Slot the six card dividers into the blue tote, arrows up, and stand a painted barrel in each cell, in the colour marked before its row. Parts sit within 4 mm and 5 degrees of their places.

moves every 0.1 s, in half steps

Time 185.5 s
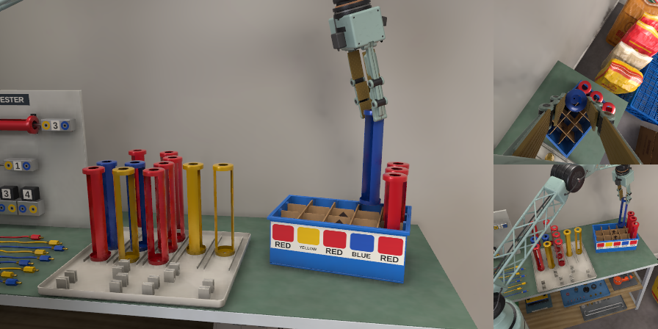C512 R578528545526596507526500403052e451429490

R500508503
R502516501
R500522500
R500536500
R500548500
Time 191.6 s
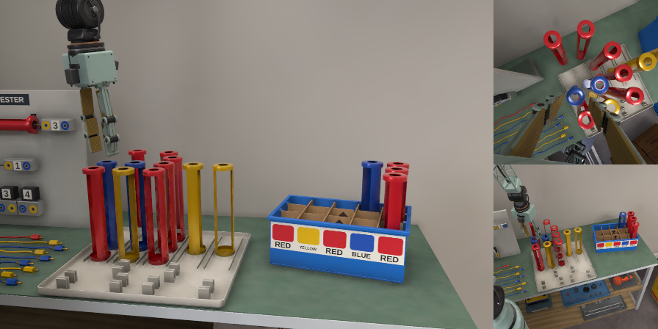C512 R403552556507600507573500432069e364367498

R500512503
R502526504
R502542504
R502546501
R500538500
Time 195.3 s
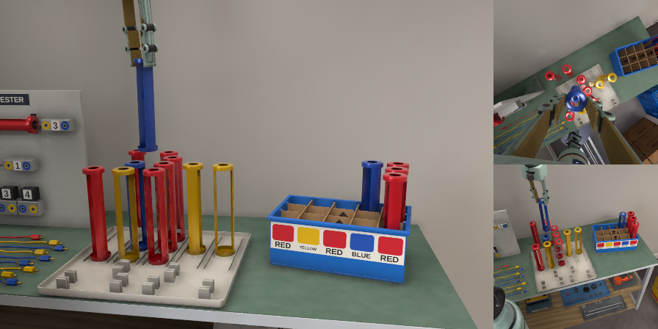C512 R431495563505600506569501428053e362358477

R613508511502508494500
R614510507501508496500
R614510502501508496500
R612514498501506496500
R612516493502506494500
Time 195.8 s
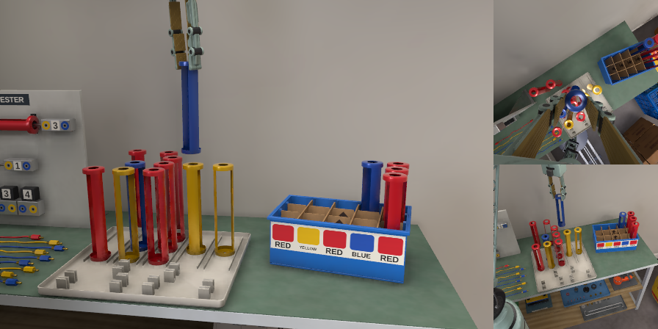C512 R463497565505600506564501423053e380367485

R611518490500508493500
R612518485501508496500
R610520481501508496500
R611522477501508496500
R606524473501508496500
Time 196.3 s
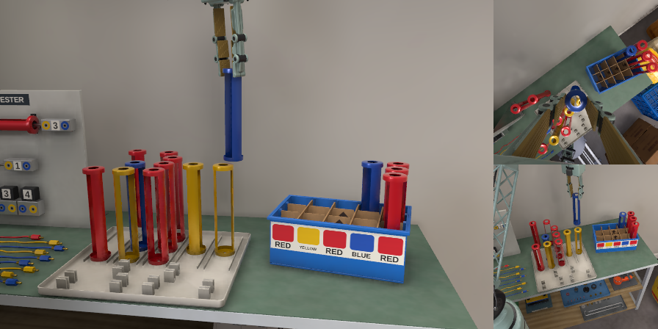C512 R492502560506600506559501419053e399377489

R606526470499508494500
R605528465499508494500
R604528464501506496500
R603528461501506496500
R602528460501508496500
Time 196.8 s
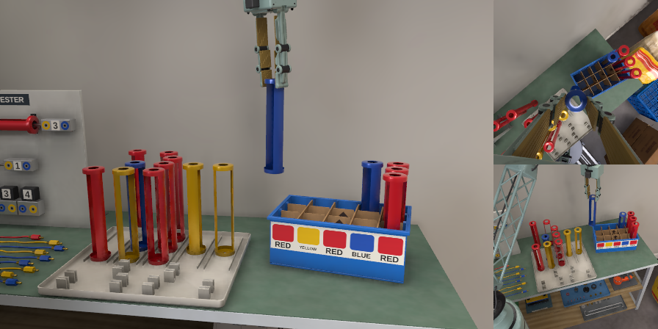C512 R519509551507600505554501416053e417390489

R602530460501508496500
R603530458501508496500
R603530461499506494500
R602528460499506494500
R602528460499508494500
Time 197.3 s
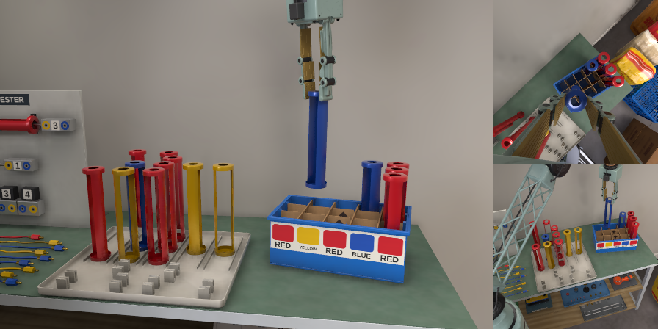C512 R545516541507600505548501412053e436407486

R603530461501508496500
R599530463500508497500
R590528465500506497500
R572526472501504496500
R553526480501504496500
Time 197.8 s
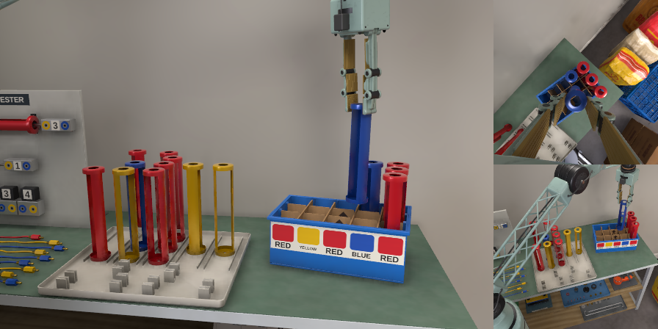C512 R568523532507600504543501410053e454430484

R530524490
R512520497
R503510500
R500504500500500497500
hold
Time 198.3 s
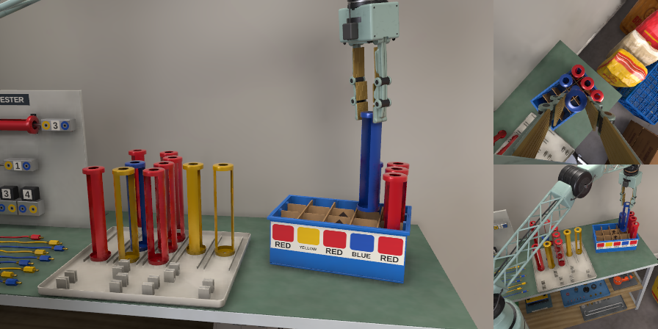C512 R573528530509600504542500409053e456434484

hold
hold
R497502500
R497508500
R497516500
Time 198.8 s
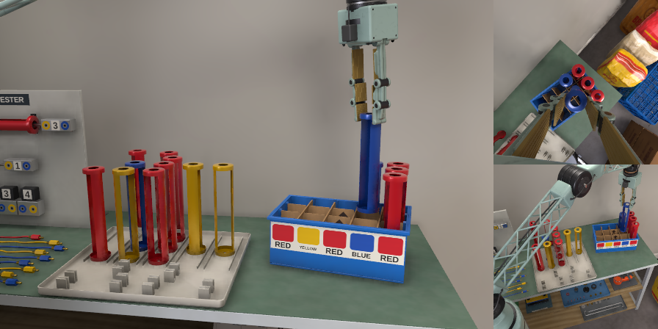C512 R573529530509600504542500409053e456433484

R498522499
R500536500
R500550500
R500568500
R500580500
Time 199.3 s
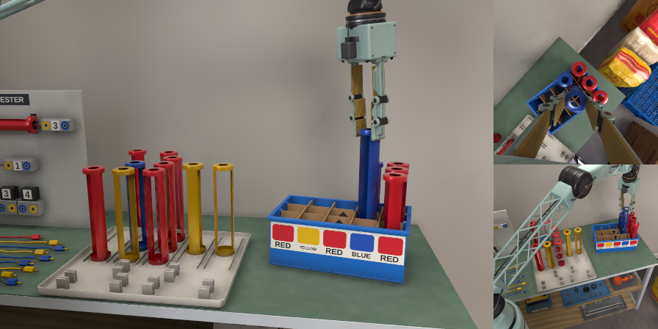C512 R573540530509600504542500409053e457436484

R501584498
R500578500
R500564500
R500548500
R500532500
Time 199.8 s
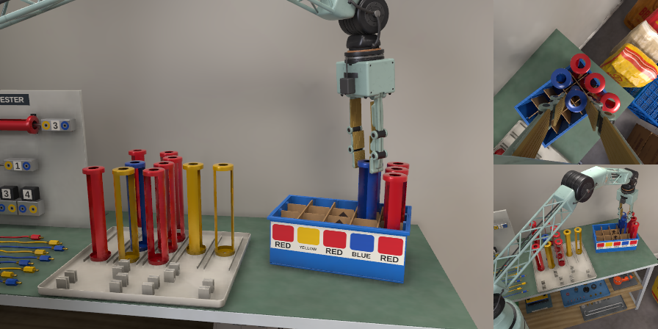C512 R573559530509600504542500409053e460442485

R500520500500500500516
R500510500
R500504500
hold
hold
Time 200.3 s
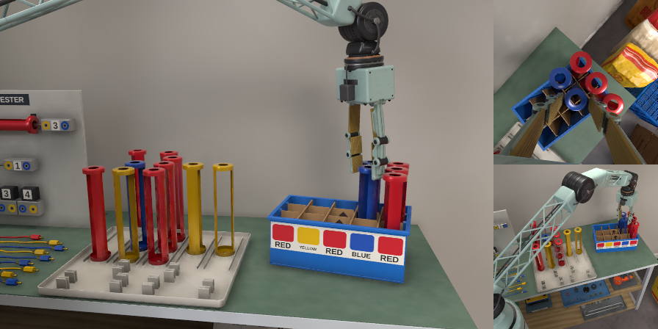C512 R573562530509600504542500409069e460443485

hold
hold
hold
hold
hold
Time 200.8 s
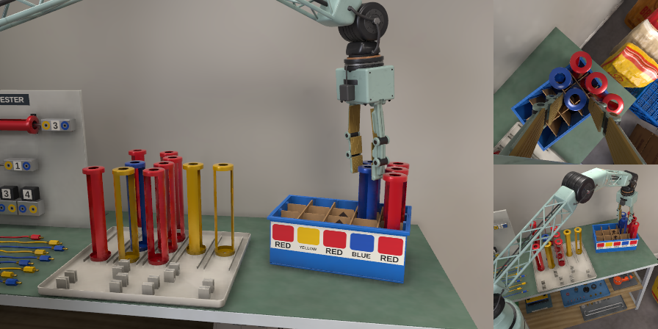C512 R573562530509600504542500409069e460443485

hold
hold
hold
hold
R500498500
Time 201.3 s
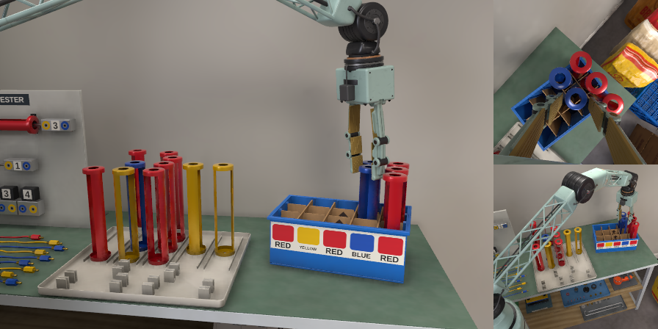C512 R573562530509600504542500409069e460443485

R500486500
R498470499
R496452499
R489444501
R471454505500498500500
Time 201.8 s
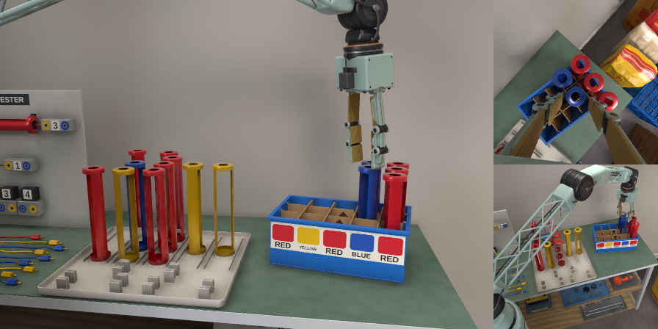C512 R572553530509599504542500409069e458438485

R448472508500496500500
R422488513500494500500
R402494516499492502500
R388496517499492502500
R388498517499492502500
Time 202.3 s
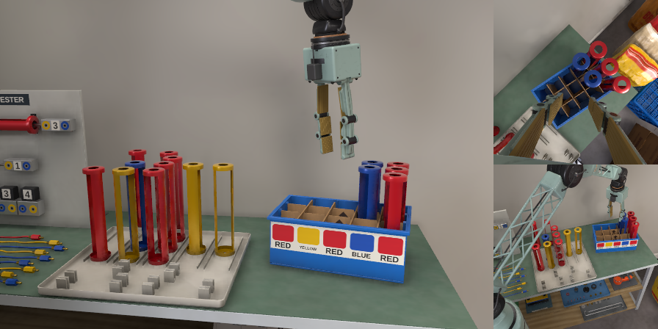C512 R551549533510599505547500412069e444417485

R387498516499492504500
R390496519499490504500
R390498519499492504500
R388498517499492504500
R388498517498492506500
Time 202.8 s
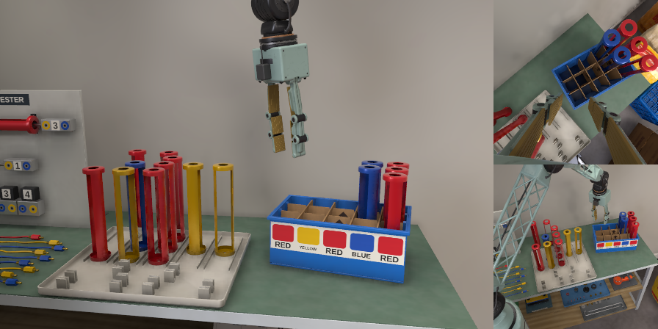C512 R522549538511599506553499415069e427398487

R390498519498492506500
R390498519499492504500
R390498519499490504500
R391498517499490504500
R390500519499492504500
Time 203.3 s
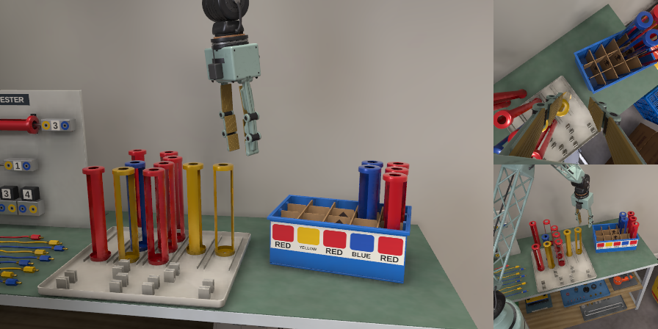C512 R493549542510599506560499420069e411386489

R388498517499492504500
R390498519499492504500
R390500519500492507500
R390498519500490507500
R391498517499490504500
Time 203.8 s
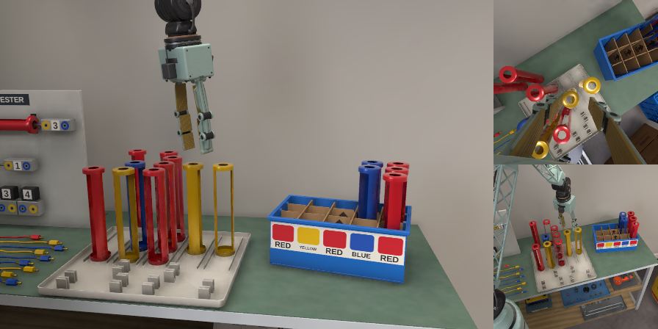C512 R464549547509599507566499425069e395377491

R390498519499492504500
R390500519499492504500
R393500518499492504500
R395498518499492504500
R407498516501492506500
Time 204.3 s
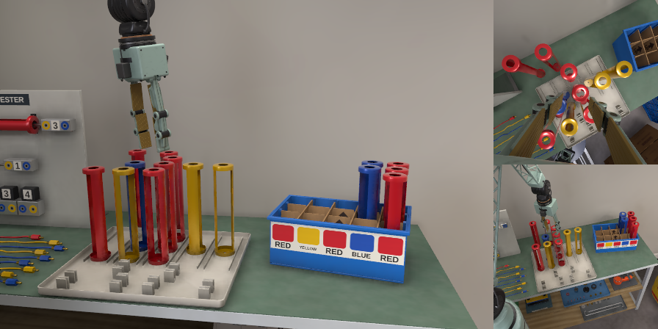C512 R435548551509599507571498429069e379370493

R427506512501494506500
R447512510500496503500
R470518507
R488518503499498504500
R499512502
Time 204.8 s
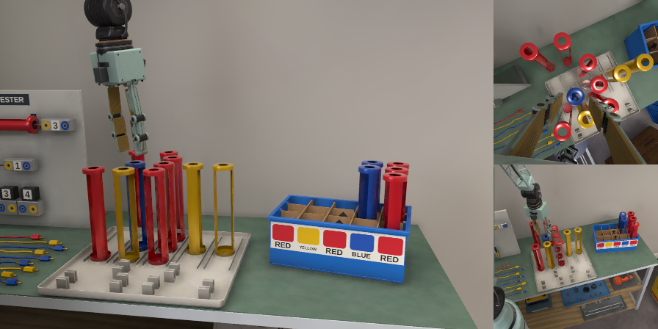C512 R423551553508599507573499432069e374369496

R502504501
R500500500502500501500
hold
hold
R500512500
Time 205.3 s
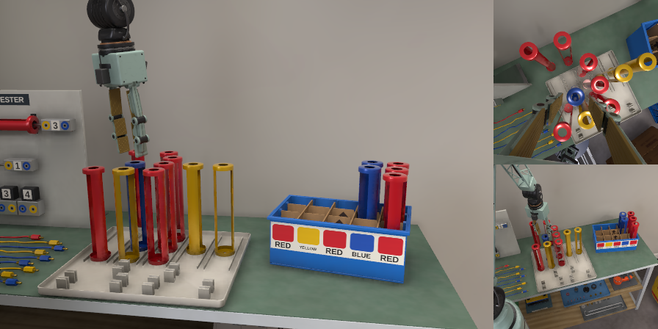C512 R423552553507599507573500432069e375370496

R502526501
R503542502
R502546501
R500538500
R500526500
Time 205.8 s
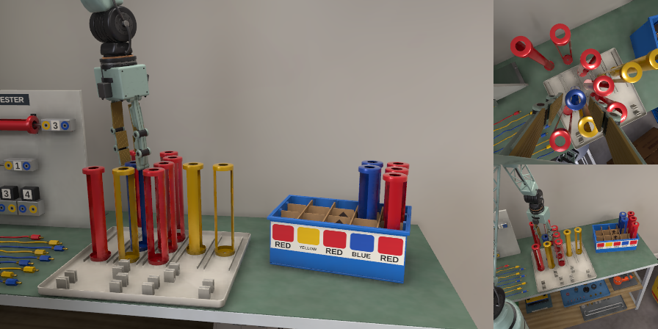C512 R424560553506600507573500432069e380375502

R500512500
hold
hold
R500500500500500500478
hold
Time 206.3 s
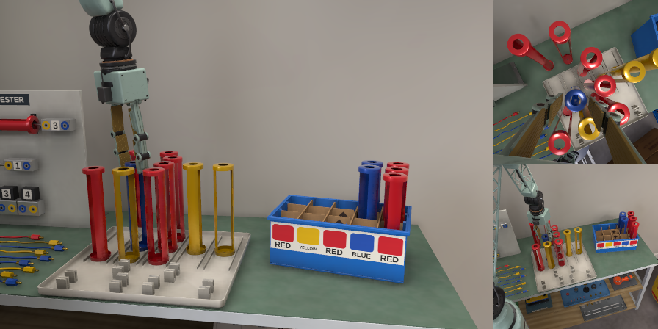C512 R424563553507600507573500432065e381375503

hold
hold
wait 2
R500496500500500500493
R500486500500500500504
R500468500
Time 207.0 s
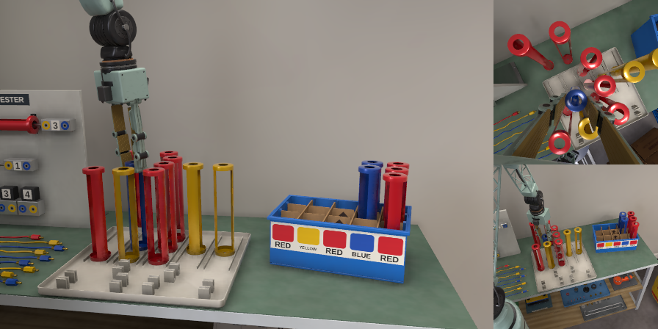C512 R424562553507600507573500432053e381375502

R500440500
R500414500
R500396500
R500390500
R500388500
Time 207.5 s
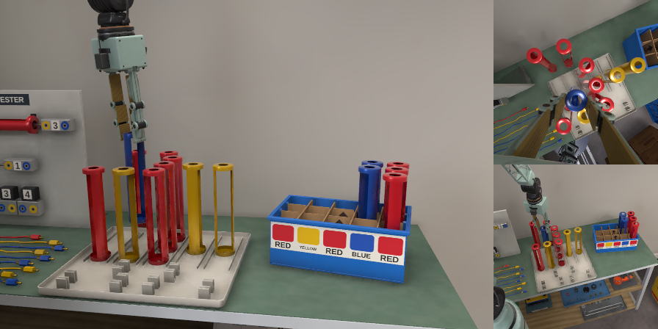C512 R424540553507599508574500432053e370365489

R500388500
R500390500
R500390500
R500392500
R502396501
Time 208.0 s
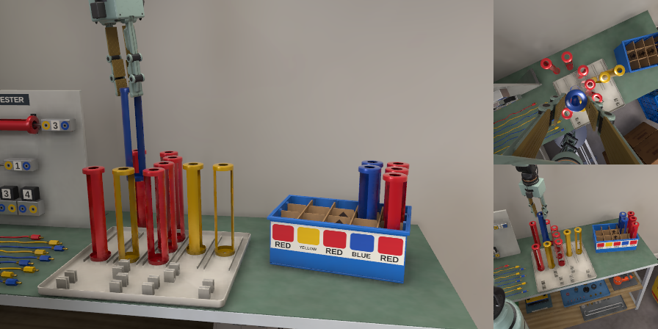C512 R423510553507599507574500432053e357356474

R510414500
R521432496500502500500
R543458490500504500500
R563478483500506500500
R589494480500506500500
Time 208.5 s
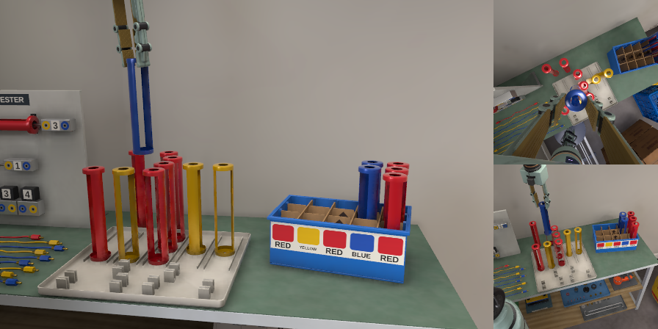C512 R431495551507599508572500431053e356354468

R602498472498508499500
R608500472500508497500
R608502472499510494500
R610500471499510494500
R610500471498508496500
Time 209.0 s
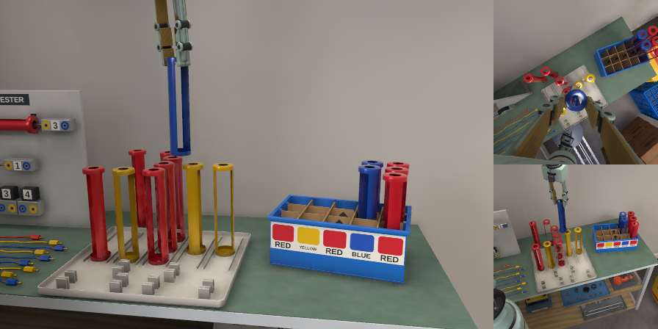C512 R459494544506600507567501425053e371359471

R609502470500508497500
R609502473501510496500
R608504472499510494500
R609506473499508494500
R609512473499508494500
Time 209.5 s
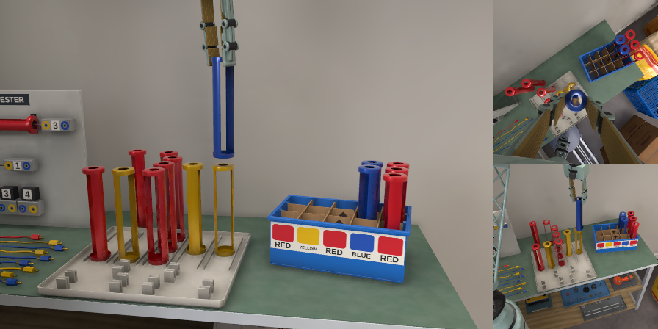C512 R487495537506600506561501421053e389367473

R609514470499510494500
R608518472501510496500
R606522473500508497500
R608528474498508496500
R605530475499508494500
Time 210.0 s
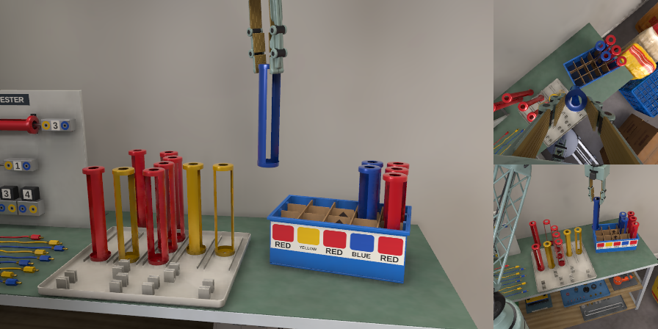C512 R515500529506600505555501416053e409379475

R604532474499508494500
R602536472501508496500
R604542474501508496500
R602546475501508496500
R600548476499508494500
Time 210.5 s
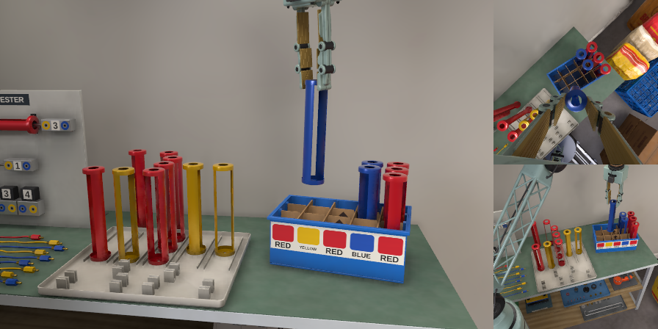C512 R538508523506600505549501413053e430395475

R597552476499508494500
R594552476499508494500
R587552479502508494500
R571550484
R553544487501504496500
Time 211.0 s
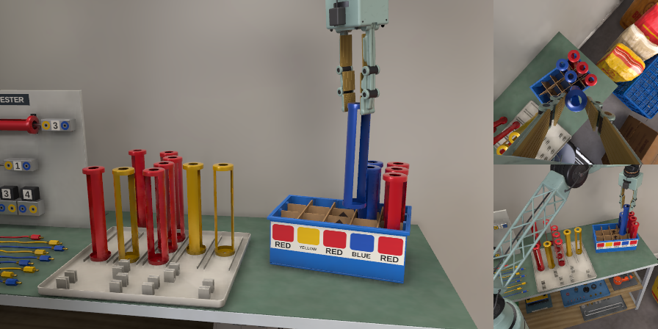C512 R564522516507600505543501410053e448416474

R529532495
R512522501
R502510501
hold
R500504500
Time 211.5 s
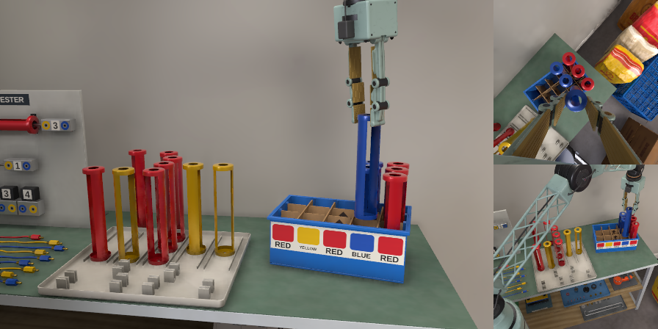C512 R568528515509600504542500409053e451419475

hold
hold
hold
hold
R498502499
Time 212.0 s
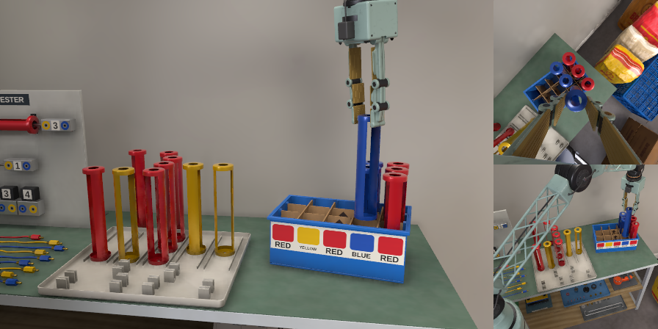C512 R568528515509600504542500409053e451420475

R495508496
R497516498
R498522499
R500534500
R500548500
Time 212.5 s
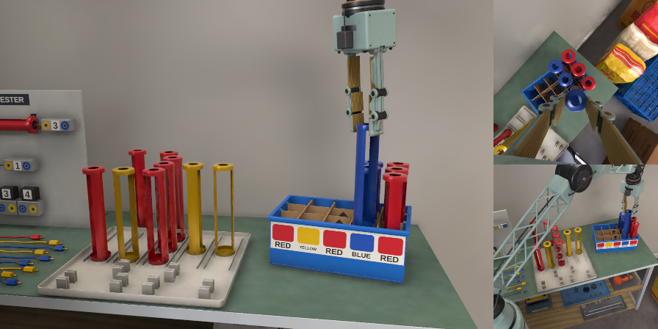C512 R567534515509600504542500409053e451420475

R500568500
R500582500
R500584500
R500580500
R500564500
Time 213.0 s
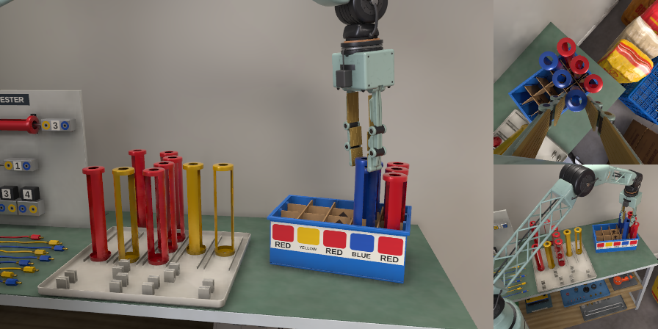C512 R567553515508600504542500409053e455427476

R500550500
R498532499
R500522500500500500516
R500510500
hold
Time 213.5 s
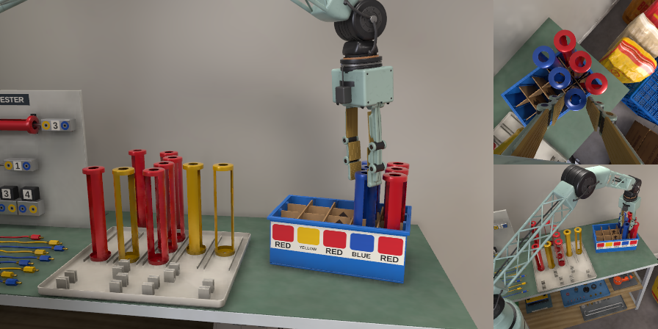C512 R567562515509600504542500409065e457431477

hold
hold
hold
hold
hold
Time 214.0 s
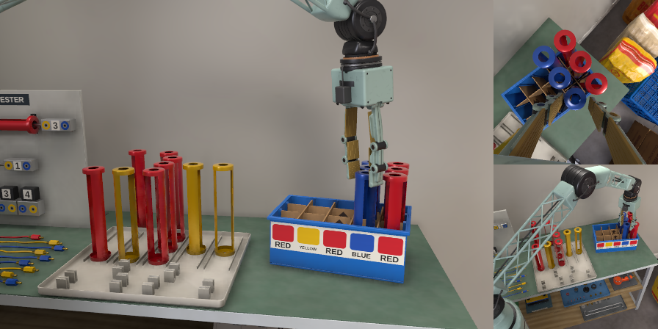C512 R567562515509600504542500409069e457431477

hold
hold
hold
hold
hold
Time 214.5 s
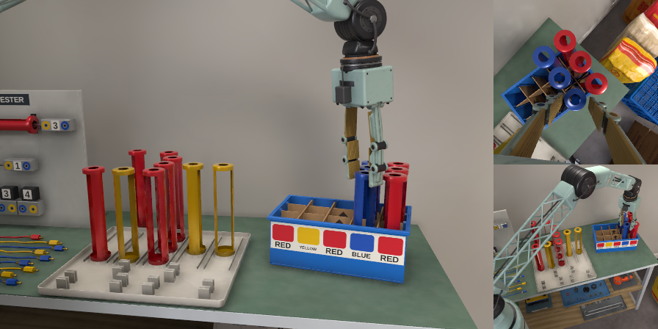C512 R567562515509600504542500409069e457431477

hold
hold
R500498500
R500486500
R500470500
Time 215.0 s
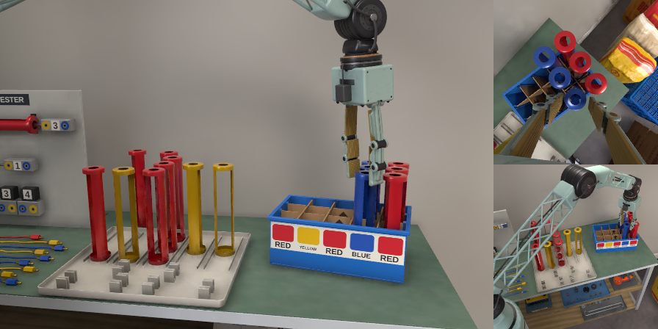C512 R567560515509600504542500409069e457430476

R496452499
R489446501
R469456504500500500500
R447472507
R420488512
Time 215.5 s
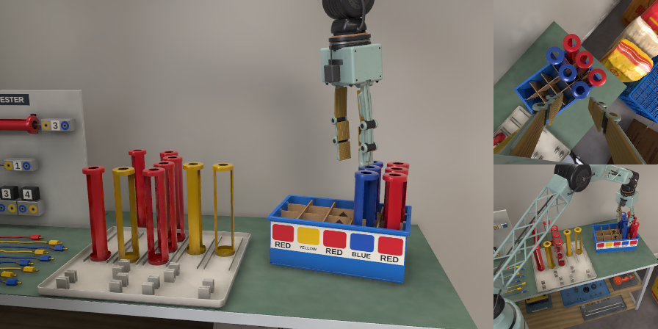C512 R559550516510599505542500409069e451420476

R401494514
R389496516
R388496515
R388498515
R387498516
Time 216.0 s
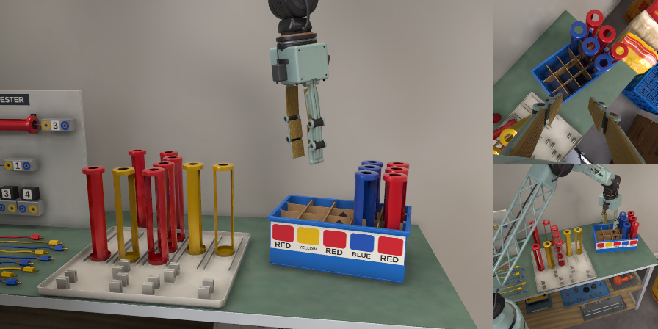C512 R531549519511599505542500409069e434400477

R387498516
R388498517
R389498516
R388498515
R388498515
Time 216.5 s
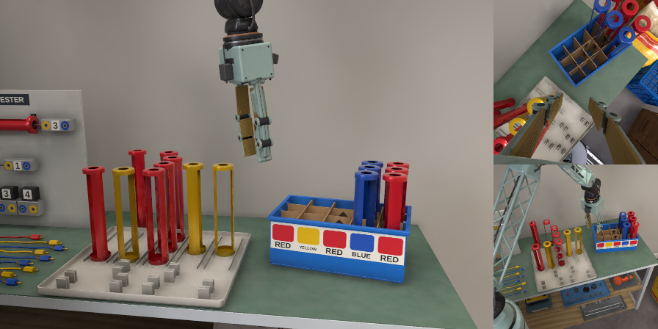C512 R505549523511599505542500409069e417386479

R389498516
R389498516
R388500517
R388498517
R389500516
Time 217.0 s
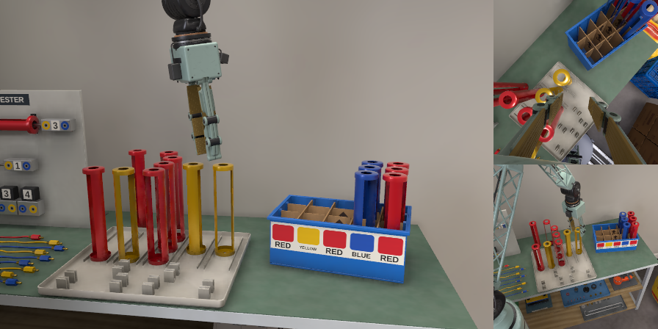C512 R472548528511599505542500409069e400376481

R389498516
R389498516
R394498517
R406500514
R426506511
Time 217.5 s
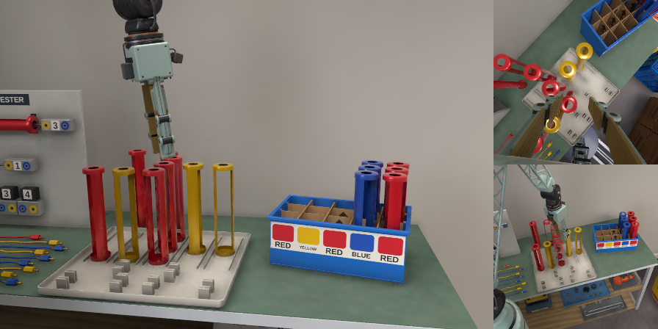C512 R446548531511599504542499409069e385368483

R445512509
R471518505
R488520503
R499514502
hold
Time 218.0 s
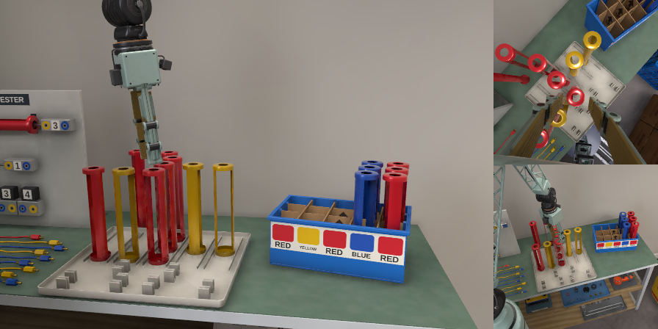C512 R440552532509599504542500409069e384369486

hold
hold
R500500500
hold
R500506500
R500518500
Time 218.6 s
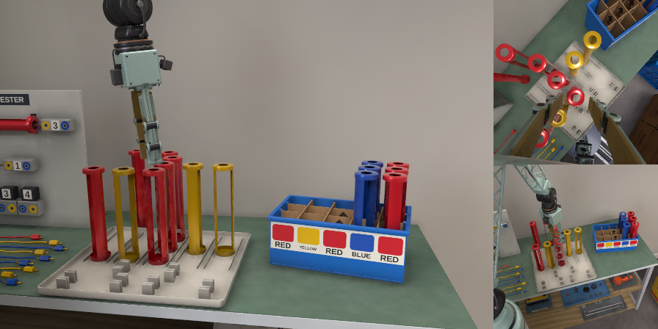C512 R440552532509600504542500409069e384369486

R500534500
R500544500
R500544500
R500532500
R500518500
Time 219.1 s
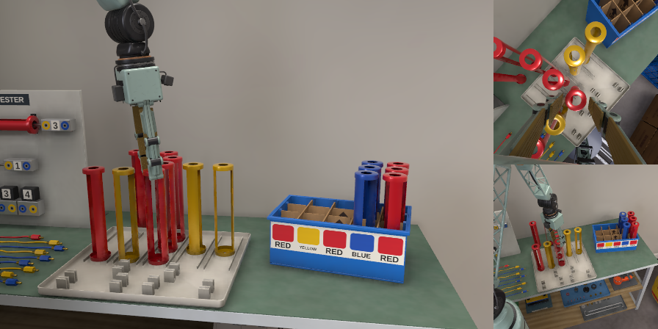C512 R440562532509600504542500409069e390374491

hold
hold
hold
R500500500500500500478
hold
